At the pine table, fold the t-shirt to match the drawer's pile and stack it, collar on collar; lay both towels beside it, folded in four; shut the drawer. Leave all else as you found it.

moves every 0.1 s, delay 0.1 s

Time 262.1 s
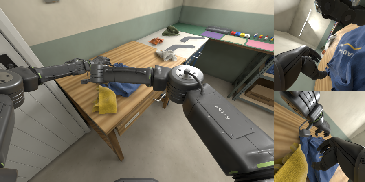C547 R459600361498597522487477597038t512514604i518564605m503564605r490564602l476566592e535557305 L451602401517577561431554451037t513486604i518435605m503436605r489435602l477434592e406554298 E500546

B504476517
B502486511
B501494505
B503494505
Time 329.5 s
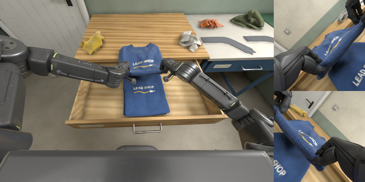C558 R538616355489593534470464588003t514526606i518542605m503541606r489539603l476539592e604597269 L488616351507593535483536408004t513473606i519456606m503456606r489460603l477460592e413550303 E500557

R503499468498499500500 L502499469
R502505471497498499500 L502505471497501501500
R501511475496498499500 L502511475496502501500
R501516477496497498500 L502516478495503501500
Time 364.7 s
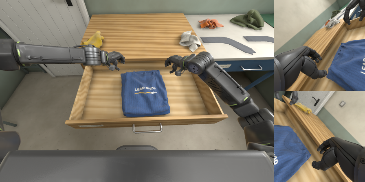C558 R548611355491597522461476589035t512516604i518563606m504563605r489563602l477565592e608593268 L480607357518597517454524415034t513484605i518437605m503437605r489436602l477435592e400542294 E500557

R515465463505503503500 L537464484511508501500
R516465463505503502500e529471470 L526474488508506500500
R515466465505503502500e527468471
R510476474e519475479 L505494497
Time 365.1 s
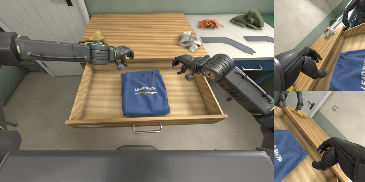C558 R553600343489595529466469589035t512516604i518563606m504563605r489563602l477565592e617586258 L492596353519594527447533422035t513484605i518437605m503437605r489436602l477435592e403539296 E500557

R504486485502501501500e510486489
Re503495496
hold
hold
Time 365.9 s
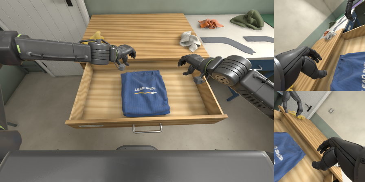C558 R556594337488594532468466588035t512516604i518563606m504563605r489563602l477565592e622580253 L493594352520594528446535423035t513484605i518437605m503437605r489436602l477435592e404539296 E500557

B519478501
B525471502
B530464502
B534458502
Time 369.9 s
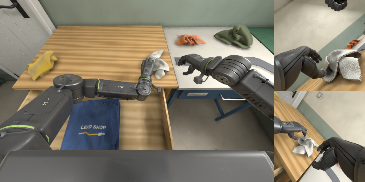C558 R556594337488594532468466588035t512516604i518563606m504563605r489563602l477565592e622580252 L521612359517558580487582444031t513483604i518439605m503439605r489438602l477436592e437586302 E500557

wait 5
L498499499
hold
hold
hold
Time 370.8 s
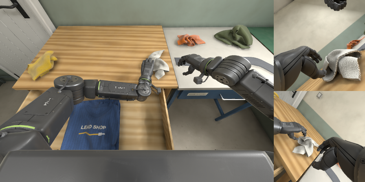C558 R556594337488594532468466588035t512516604i518563606m504563605r489563602l477565592e622580253 L521612359518557580487582444031t513483604i518439605m503439605r489438602l477436592e437586302 E500557

L501506507e505508497
L503511516e508514494
L504511521e510517492
L503505521e509514493
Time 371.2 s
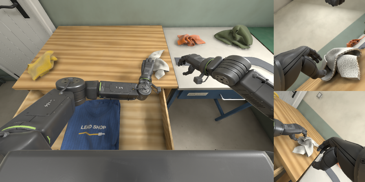C558 R556594337488594532468466588035t512516604i518563606m504563605r489563602l477565592e622580253 L522614363517557580487582444031t513483604i518439605m503439605r489438602l477436592e438588301 E500557

L501502520
L501500519
L500499513
hold
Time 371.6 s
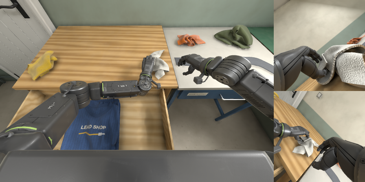C558 R556594337488594532468466588035t512516604i518563606m504563605r489563602l477565592e622580253 L523616369517558580487582444031t513483604i518439605m503439605r489438602l477436592e441591300 E500557

hold
L499499500
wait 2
Lt500495500i500504500m500505500r500505500l500505500
hold
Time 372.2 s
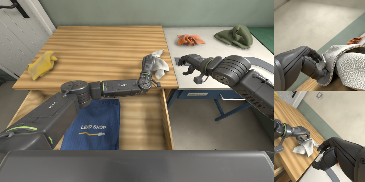C558 R556594337488594532468466588035t512516604i518563606m504563605r489563602l477565592e622580253 L523615371518557580487582444031t513483604i518439605m503439605r489438602l477437592e442591300 E500557

Li500504500m500505500r500505500l500505500
Lt500496500i500505500m500505500r500505500l500505500
Lt500496500m500505500r500505500l500505500
Li500505500m500505500r500505500l500505500
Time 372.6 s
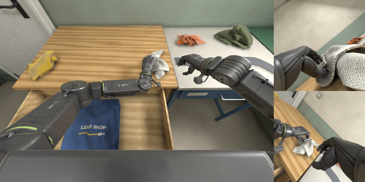C558 R556594337488594532468466588035t512516604i518563606m504563605r489563602l477565592e622580253 L523615371518557580487582444019t513477604i518445605m503445605r489445602l477443592e442591300 E500557

Lt500496500i500505500m500505500r500506500l500505500
Lt500496500i500505500m500505500r500506500l500505500
Lt500495500i500505500m500506500r500506500l500506500
Lt499494500i500505500m500507499r500506500l500506500
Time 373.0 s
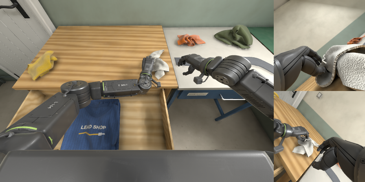C558 R556594337488594532468466588035t512516604i518563606m504563605r489563602l477565592e622580253 L523615371518557580487582444012t513475605i518450605m503449606r489452602l476450592e442591300 E500557

Lt499493500i500506500m500507499r500506500l500506500
Lt499492499i500506500m500508499r500506500l501506500
Lt499497499i500506499m500507499r500505500l501506500
Li500507498m500507499
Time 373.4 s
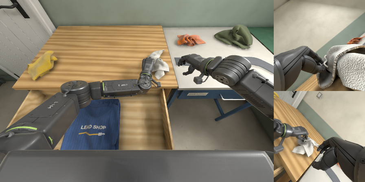C558 R556594337488594532468466588035t512516604i518563606m504563605r489563602l477565592e622580253 L523615371518557580487582444004t514472606i518455606m503456606r489459603l477457592e442591300 E500557

Lt499491497i499505498m501503498
Lt500485496i499506498m501502498
Lt500481494i498507497m501503497
Li499508497
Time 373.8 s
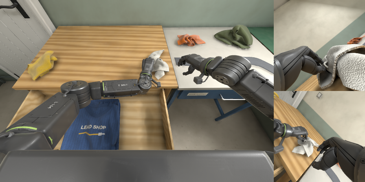C558 R556594337488594532468466588035t512516604i518563606m504563605r489563602l477565592e622580253 L523615371518557580487582444003t514472605i518456606m503457606r489461603l477460592e442591300 E500557

Lt500483495
hold
hold
hold
L499500499
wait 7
L499500499
hold
hold
hold
hold
hold
L493491498498501500500
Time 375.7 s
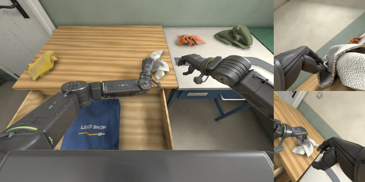C558 R556594337488594532468466588035t512516604i518563606m504563605r489563602l477565592e622580253 L523616371518557580487582444002t514471606i518455606m503456606r489461603l477460592e442591300 E500557

L486482498495502501500
L480475497493504502500
L476474496493505502500
L473475495493507502500e462476503
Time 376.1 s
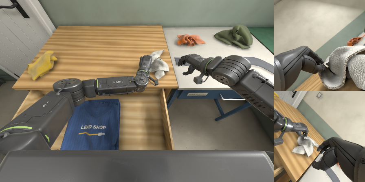C558 R556594337488594532468466588035t512516604i518563606m504563605r489563602l477565592e622580252 L519611370519562576485578440002t514471606i518455606m503456606r489461603l477460592e436589300 E500557

L470476493492507502500e459474501
L467477492492508503500e457472498
L464479491492509503500e455471494
L463479491492509503500
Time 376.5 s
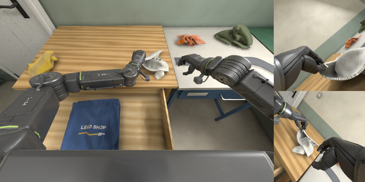C558 R556594337488594532468466588035t512516604i518563606m504563605r489563602l477565592e622580252 L509603368523569569477572435002t514471606i518455606m503456606r489461603l477460592e423581301 E500557

L462480490491509503500
L463480490491509504500
L463480490491509504500
L463480491492509504500
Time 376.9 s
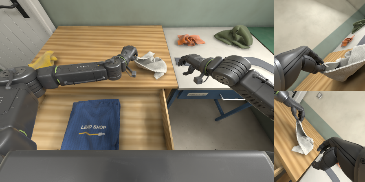C558 R556594337488594532468466588035t512516604i518563606m504563605r489563602l477565592e622580252 L497598365526576559467565431002t514471606i518456606m503456606r489461603l477460592e409571298 E500557

L465481491492509503500e468466482
L474486493e477474486
hold
hold
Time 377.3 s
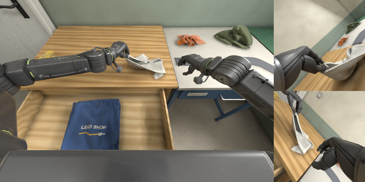C558 R556594337488594532468466588035t512516604i518563606m504563605r489563602l477565592e622580253 L487592362529581551459558430002t515471606i518456606m503457605r489461603l477460592e398561292 E500557

L499499499499501500500
hold
hold
hold
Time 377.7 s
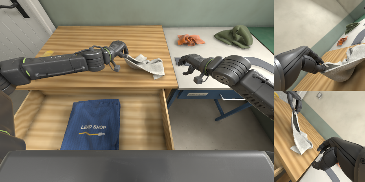C558 R556594337488594532468466588035t512516604i518563606m504563605r489563602l477565592e622580252 L487592362529582549459557429002t515471606i518456606m503457605r489461603l477460592e397559291 E500557

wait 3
R499506502504496502500t500503500i500498500m500499500r500498500l500498500
R498512504508493504500t501507499i500495499m500498499
R498517506511490506500t500502500i500498500m500499500r500499500
R498519506512489506500t500499500m500499500
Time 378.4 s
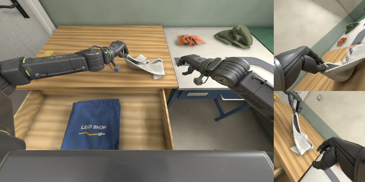C558 R556596338486593535466462586031t513518604i518561605m504562605r489562602l477564592e622580251 L487592362529582549459557429002t515471606i518456606m503457605r489461603l477460592e397559291 E500557

R499520507512489506500
R498520508512489506500i500501500
R498521508512489507500
R497522508512488507500
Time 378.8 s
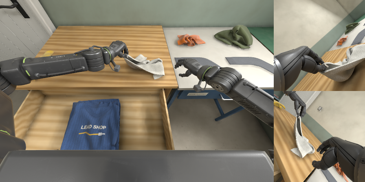C558 R554602341474586544458449575031t513518604i518561606m504562605r489562602l477564592e623581246 L487592362529582549459557429002t515471606i518456606m503457605r489461603l477460592e397559291 E500557

R496524509512488508500
R496524511512488508500
R497526513512488509500e500477533
R499527513512488509500e496484534
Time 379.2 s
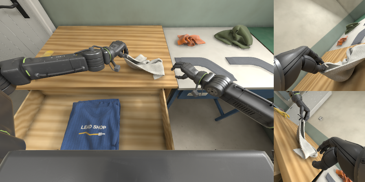C558 R552610345460577550454436561032t513517604i518562605m504562605r489562602l477563592e623579249 L487592362529582549459557429002t515471606i518456606m503457605r489461603l477460592e397559291 E500557

R499522508508490507500
hold
R498505499
hold
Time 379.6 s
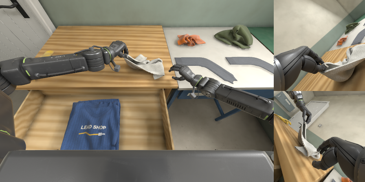C558 R552617348449567553454426548032t513517604i518562605m504562605r489562602l477563592e622575257 L487592362529582549459557429002t515471606i518456606m503457605r489461603l477460592e397559291 E500557

R499500498500499500500 L499499499
hold
hold
R499499499
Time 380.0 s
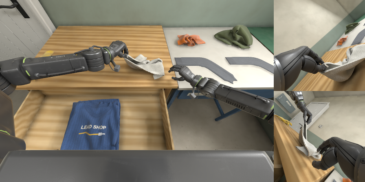C558 R552617348448567553453426548032t513517604i518562605m504562605r489562602l477563592e622575258 L487592362529582549459557429002t515471606i518456606m503457605r489461603l477460592e397559291 E500557

R499499499
hold
hold
R498499499
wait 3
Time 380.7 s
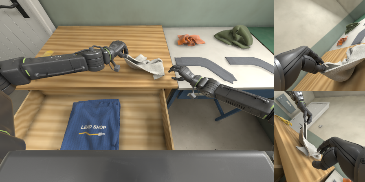C558 R551617348448567553453426548032t513517604i518562605m504562605r489562602l477563592e622575258 L487592362529582549459557429002t515471606i518456606m503457605r489461603l477460592e397559291 E500557

L485497493500495500500
L471495487500490500500
L460493483500486500500
L456492481500485500500
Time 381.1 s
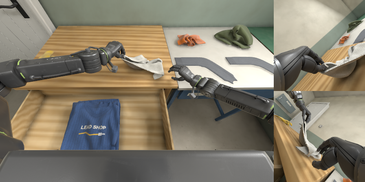C558 R551617348447567553453426548032t513517604i518562605m504562605r489562602l477563592e622575258 L481591360526582551463557427002t514471606i518456606m503457605r489461603l477460592e394559289 E500557

L456492481500485500500e478494474
L457494482500486501500
L459497482500486501500
L460500483500487500500
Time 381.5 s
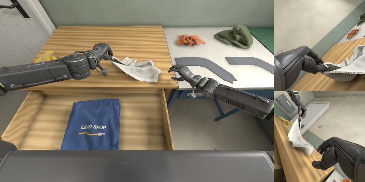C558 R551617348448567553453426548032t513517604i518562605m504562605r489562602l477563592e622575258 L467589354517582555476557422002t514471606i518456606m504457606r489461603l477460592e386558280 E500557

L461502483500488500500
L462504483500488500500
L462505484500488500500
L463505484500488500500
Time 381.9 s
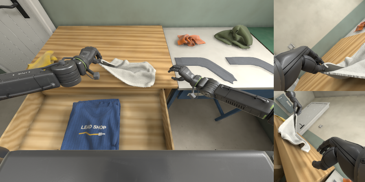C558 R551617348447567553453426548032t513517604i518562605m504562605r489562602l477563592e622575259 L454590349509582557487557419002t514471606i518456606m503457606r489461603l477460592e381558271 E500557

L463505484500489500500
L465504485500489501500
L475503489
hold
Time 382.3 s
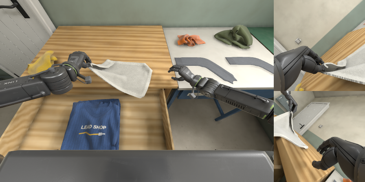C558 R551617348448567553453426548032t513517604i518562605m504562605r489562602l477563592e622575259 L442592345502582557497558418002t513471606i518456606m503456606r489461603l477460592e376558261 E500557

R500499499 L495500497500498500500
hold
hold
hold
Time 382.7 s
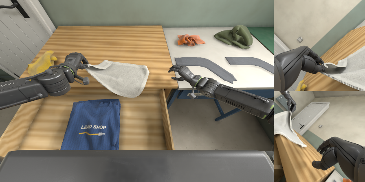C558 R551617348448567553453426548032t513517604i518562605m504562605r489562602l477563592e622575259 L439592344500582557499557418002t513471606i518456606m503456606r489461603l477460592e375558259 E500557

hold
hold
hold
hold
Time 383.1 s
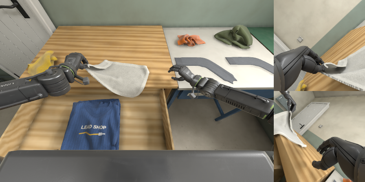C558 R551617348448567553453426548032t513517604i518562605m504562605r489562602l477563592e622575259 L439592344500582557500557418002t513471606i518456606m503456606r489461603l477460592e375558259 E500557

R488498481502504501500 L494502509
R476496464503507502500 L489504520
R469495450503509502500e497537453 L484506527
R467494446503509502500e495535453 L483506529e503499509
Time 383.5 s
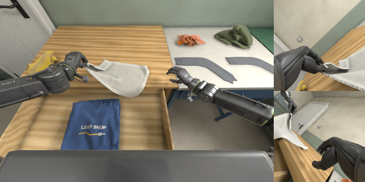C558 R547617342449565557457424548032t513517604i518562605m504562605r489562602l477563592e622578254 L437593348500582557499557418002t513471606i518456606m503456606r489461603l477460592e375558259 E500557

R466495446503509502500e494526462 L482507530e504499510
R464496449503509502500e494519474 L482506530500499500500e504499511
R461499454502509501500e490520485 L482507528500498500500
R458502460502509501500 L482506526
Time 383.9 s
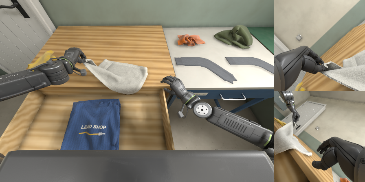C558 R535615326454561564464421550032t513517604i518562605m504562605r489562602l477563592e621588241 L431595358500582557500557418002t513471606i518456606m503456606r489461603l477460592e377558262 E500557

R456504465502508501500 L482507524500497500500
R454504468503508501500 L482507523500496500500
R453505471503507501500 L482506522500496500500
R452505472503507501500 L481506521501496500500
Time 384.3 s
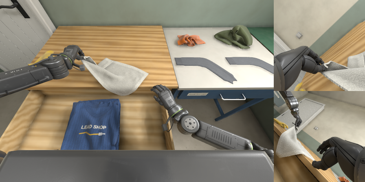C558 R521616314460559570470419551032t513517604i518562605m504562605r489562602l477563592e614599238 L426598366498582557503557418002t513471606i518456606m503456606r489461603l477460592e378558266 E500557

R452505472502507502500 L482506521501496500500
R454505473502507502500 L482507520
R466504479 L487505515500497501500
L493502508
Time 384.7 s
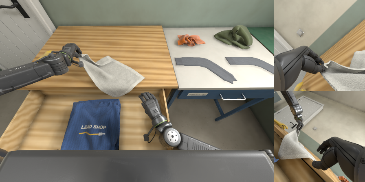C558 R506618306465557575476418551032t513517604i518562605m504562605r489562602l477563592e599613234 L419601374496582557506557418002t513471606i518456606m503456606r489461603l477460592e380560269 E500557

hold
R499499498501500500500
hold
hold
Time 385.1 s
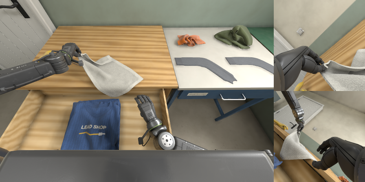C558 R502618304465556575476417551032t513517604i518562605m504562605r489562602l477563592e594617232 L418601375495582557507557418002t513471606i518456606m503456606r489461603l477460592e381560270 E500557

hold
hold
hold
R503500500 L502499499
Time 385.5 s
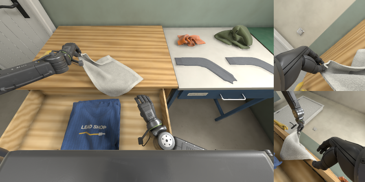C558 R502618304466556576476417550032t513517604i518562605m504562605r489562602l477563592e594617232 L418601375495582557507557418002t513471606i518456606m503456606r489461603l477460592e381560270 E500557

hold
hold
hold
L501498499
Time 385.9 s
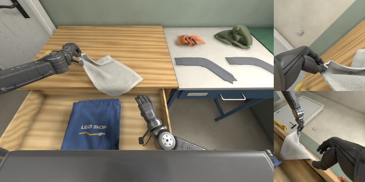C558 R503618304466556576476417550032t513517604i518562605m504562605r489562602l477563592e595617232 L418601375495582557507557418002t513471606i518456606m503456606r489461603l477460592e381560270 E500557

hold
hold
L501499499
hold
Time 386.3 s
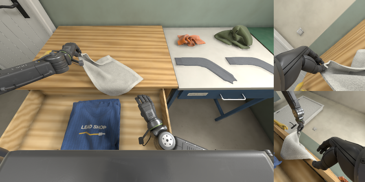C558 R503618304466556576476417550032t513517604i518562605m504562605r489562602l477563592e595616232 L419601375495582557507557418002t513471606i518456606m503456606r489461603l477460592e381560270 E500557

hold
hold
R495499500 L499500507
R490498502499500500500 L498501515
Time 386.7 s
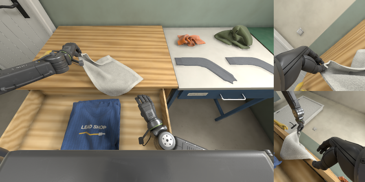C558 R503618304466556576476417550032t513517604i518562605m504562605r489562602l477563592e595616232 L419601375495582557507557418002t513471606i518456606m503456606r489461603l477460592e381560270 E500557

R486498503 L497502521
R484498504 L496502523
R484498503499500499500 L496502523e510500516
R484498503 L496501522e511500517
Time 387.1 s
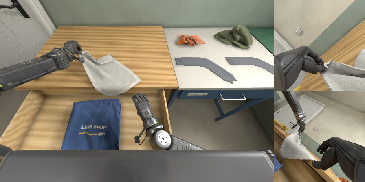C558 R498618306466557575476418551032t513517604i518562605m504562605r489562602l477563592e590619234 L417602382495582557507557418002t513471606i518456606m503456606r489461603l477460592e383561274 E500557

R484497503499500500500 L496501522e511501516
R484498504499500500500 L496502523e512502516
R484498504 L496501523e513502517
R485498504499500499500 L497501522e513502516
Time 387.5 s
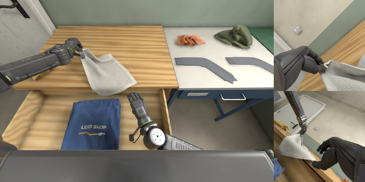C558 R493617307466558574476418552032t513517604i518562605m504562605r489562602l477563592e585622236 L416603390495582557507557418002t513471606i518456606m503456606r489461603l477460592e387561279 E500557

R490498502 L498500515e510500513
R495499500499500500500 Le506500508
hold
hold
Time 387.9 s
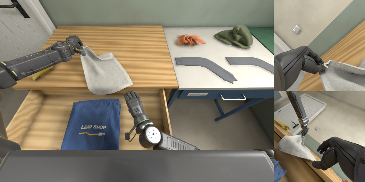C558 R489617308467559574475419553032t513517604i518562605m504562605r489562602l477563592e580623237 L415603395495582557507557418002t513471606i518456606m503456606r489461603l477460592e390561283 E500557

L501499499
hold
hold
hold
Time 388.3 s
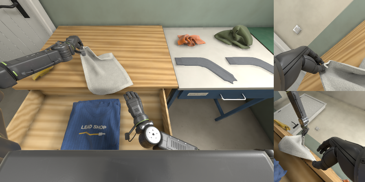C558 R489617308467559574476419553032t513517604i518562605m504562605r489562602l477563592e580624237 L415603395495582557507557418002t513471606i518456606m503456606r489461603l477460592e390561284 E500557

R506492516497499499500 L501497499500501500500
R510486534495499498500 L500495500
R514480548493500497500 L499493500500502500500
R515479552492500496500 L499493501
